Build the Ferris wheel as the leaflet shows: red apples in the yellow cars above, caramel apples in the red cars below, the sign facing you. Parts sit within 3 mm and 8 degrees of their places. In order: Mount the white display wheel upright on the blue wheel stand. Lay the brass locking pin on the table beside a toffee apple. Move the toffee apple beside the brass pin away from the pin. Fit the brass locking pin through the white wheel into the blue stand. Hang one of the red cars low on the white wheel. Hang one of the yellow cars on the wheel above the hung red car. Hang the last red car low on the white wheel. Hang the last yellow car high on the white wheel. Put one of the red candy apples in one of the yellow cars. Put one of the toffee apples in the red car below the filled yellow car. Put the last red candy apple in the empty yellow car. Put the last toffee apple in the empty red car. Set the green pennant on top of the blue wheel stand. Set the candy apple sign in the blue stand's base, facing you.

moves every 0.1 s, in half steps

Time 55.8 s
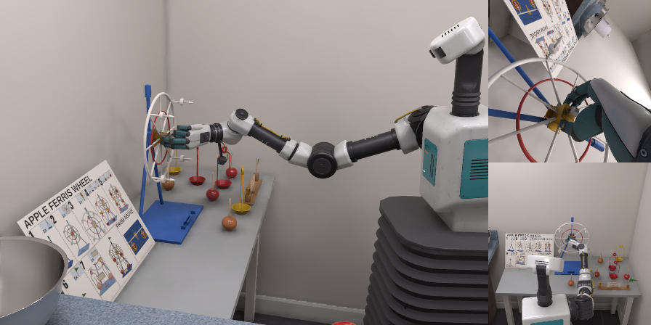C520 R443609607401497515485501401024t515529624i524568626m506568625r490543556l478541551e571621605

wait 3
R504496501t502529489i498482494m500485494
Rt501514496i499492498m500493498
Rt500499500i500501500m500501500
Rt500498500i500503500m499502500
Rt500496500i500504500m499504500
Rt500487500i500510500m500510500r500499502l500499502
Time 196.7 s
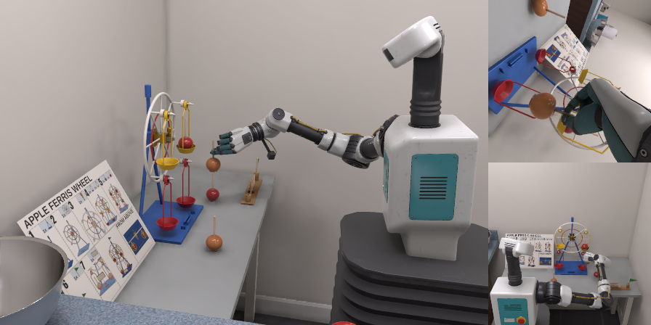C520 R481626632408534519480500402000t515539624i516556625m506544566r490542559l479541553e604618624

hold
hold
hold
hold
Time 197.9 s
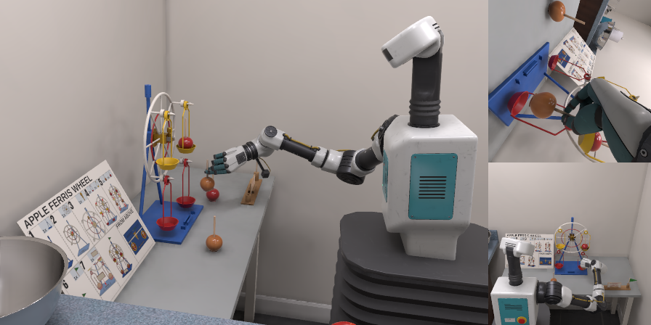C520 R475645627408534517482500402000t515539624i516556625m506544566r490542559l479541553e599630616

R470556488500496500500
R481524494500496500500
hold
R502496498
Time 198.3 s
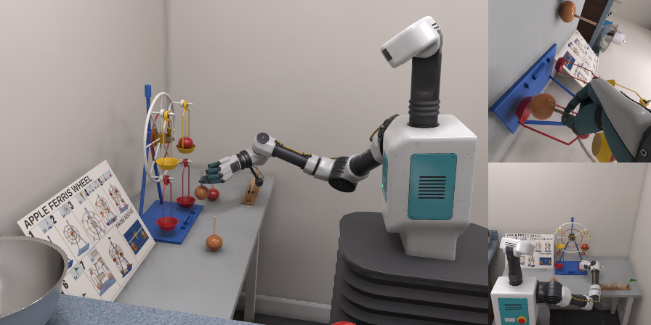C520 R472651626407534515484500401000t515539624i516556625m506544566r490542559l479541553e592635611

hold
hold
hold
hold
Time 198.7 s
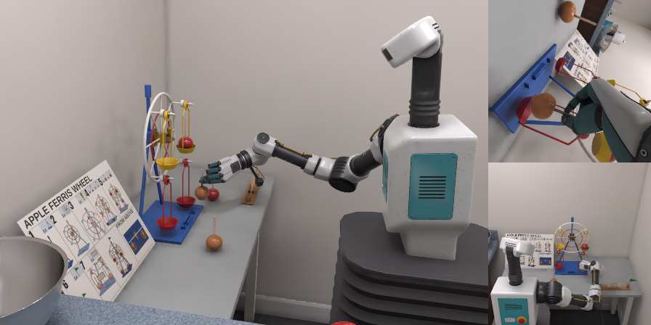C520 R472651626407534515484500401000t515539624i516556625m506544566r490542559l479541553e592635611

R500494498
R498494498
R492496498
R485498501
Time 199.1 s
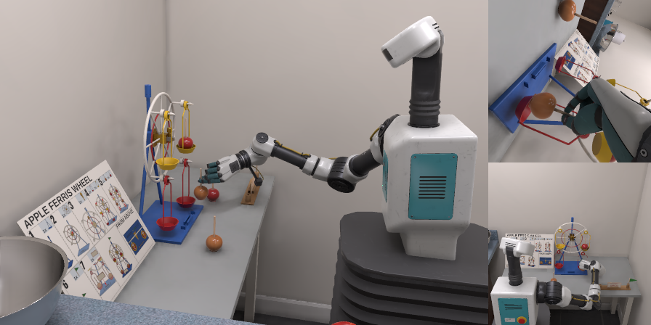C520 R470651626407534515484500401000t515539624i516556625m506544566r490542559l479541553e591635611

R477500502498500502500
R469498502
R465498503496502501500
R463500503
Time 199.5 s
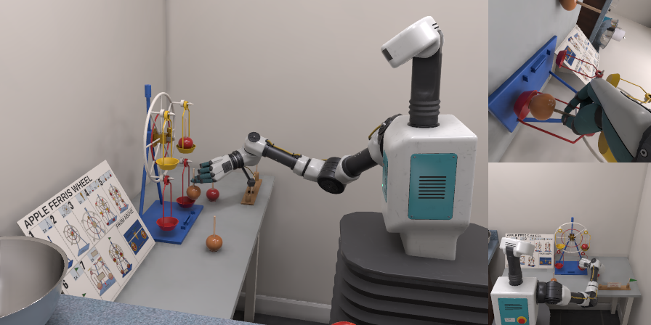C520 R463652628407534515483497401000t515539624i516556625m506544566r490542559l479541553e582635607

R467506504498500500500
R473512503498500500500
R482514500
R492512500
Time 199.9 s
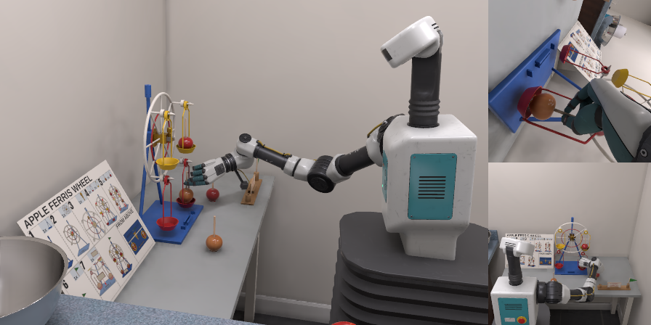C520 R458655628407534514483496401000t515539624i516556625m506544566r490542559l479541553e574632604

R496506499
R500502498
hold
hold
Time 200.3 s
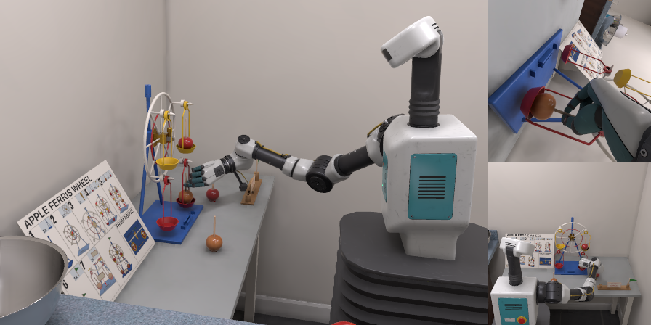C520 R457656628407534514483496401000t515539624i516556625m506544566r490542559l479541553e572632603

hold
R502496498
hold
R502498498
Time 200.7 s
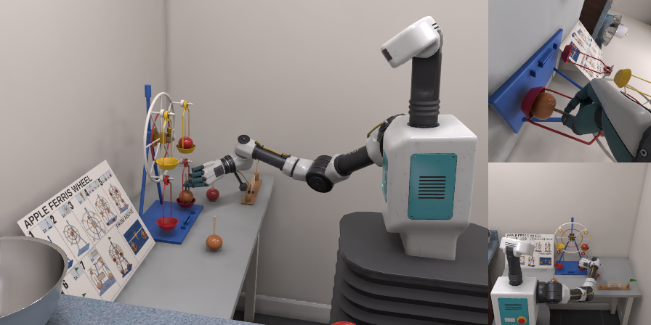C520 R457656629407534514483496401000t515539624i516556625m506544566r490542559l479541553e572632603

R505500497
hold
hold
R502498498
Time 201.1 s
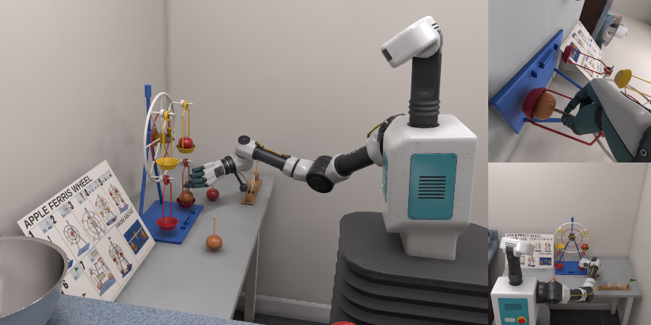C520 R458657629407534514483496401000t515539624i516556625m506544566r490542559l479541553e572632603

R503502496
hold
hold
hold
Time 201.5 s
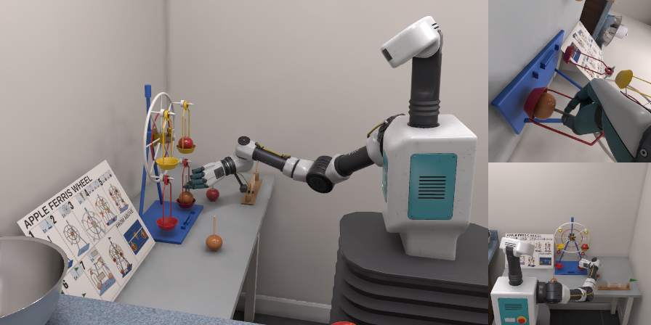C520 R458658628407534514483496401000t515539624i516556625m506544566r490542559l479541553e572632603

hold
Rt500503499i500498499
Rt501500500i500499500
Rt500498500i500502500
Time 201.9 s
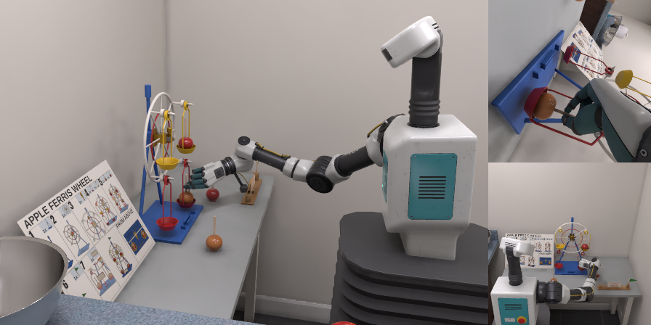C520 R458658628407534514483496401000t515538624i516556625m506544566r490542559l479541553e572633603

Rt500496500i499504500
Rt500493500i499507500m500500502r500500502l500499501
Rl500498503
Rm500500502
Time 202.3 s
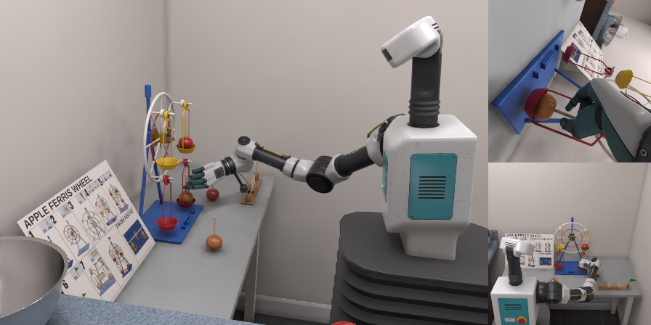C520 R458658628407534514483496401007t515532624i515563625m506544568r490541561l478539555e572633603

Ri500501500m500500502r500500502l501498503
Rm500500502r500500502l501499502
Rm500500502r500500502
Rm500500502r500500502l500500501
Rm500500502r500500502
Rm500500502r500500502l500501501
R511492498m500500502
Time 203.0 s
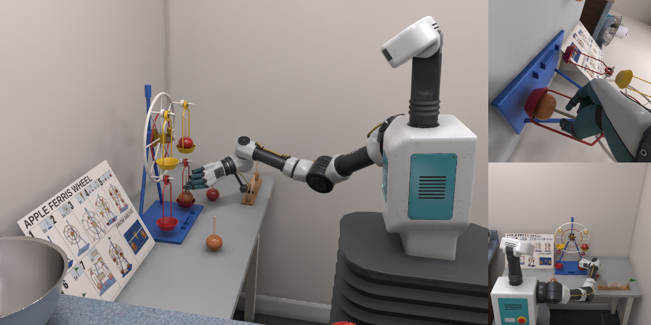C520 R458658628407534514483496401008t515531624i515563625m507544572r490541564l479538558e572633603

R527486495m500500502r500499501l500501501
R546480493r500499501
R558476493m500500502
R571474512500500502500
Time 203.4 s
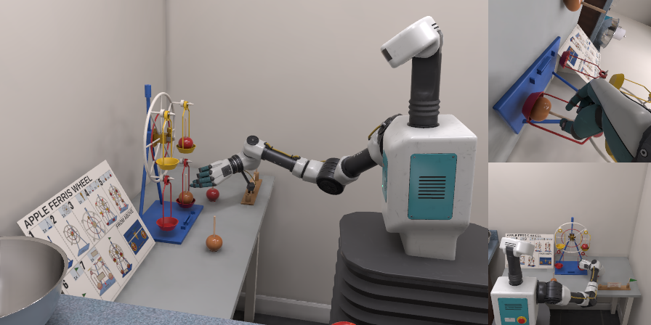C520 R466655628407534515483496402008t515531624i515563625m507544574r490540566l478539559e584635607

R583474545500502502500
R587478573502508502500
R589482587502514500500
R569494581504520499500
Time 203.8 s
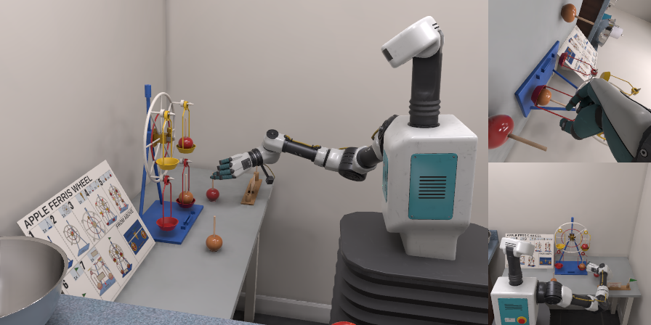C520 R483651641408533520478497403008t515531624i515563625m507544575r490540566l478539559e603626620

R536510562505522497500
R511520535504518499500
R501512515
R502500502
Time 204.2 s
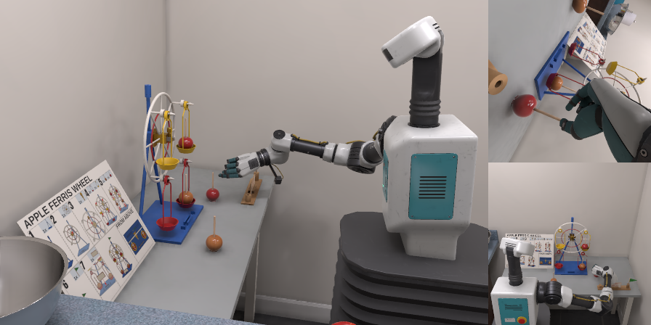C520 R488654651411534532466500406008t515531624i515563625m507544575r490540566l478539559e607623622

hold
hold
R487514504500500498500
R471532511
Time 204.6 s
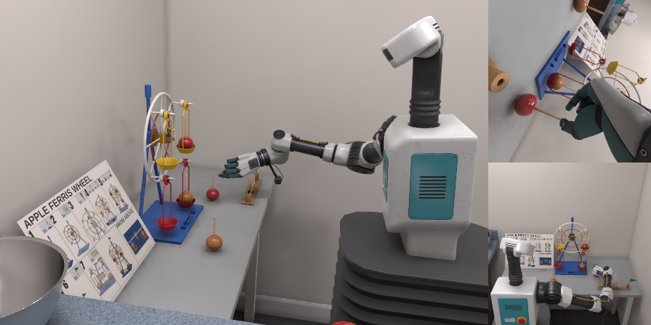C520 R488655652411534532466500406008t515531624i515563625m507544575r490540566l478539559e606624621

R464538509
R470532506
R478526506
R485518505
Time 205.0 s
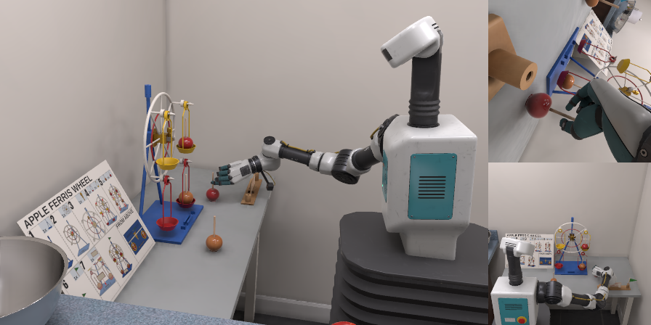C520 R481663654412534532466500406008t515531624i515563625m507544575r490540566l478539559e594630615

R492508500
hold
R502496498
hold
hold
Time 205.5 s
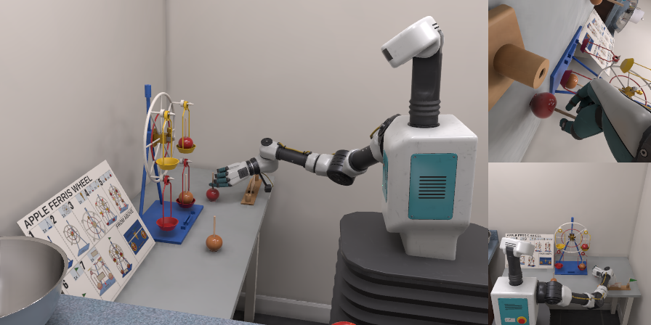C520 R479665655412534532466500406008t515531624i515563625m507544575r490540566l478539559e591630614

R501494496t500505500i500496500
R499494496500502500500
Ri501495500
Rt500504500i501495500
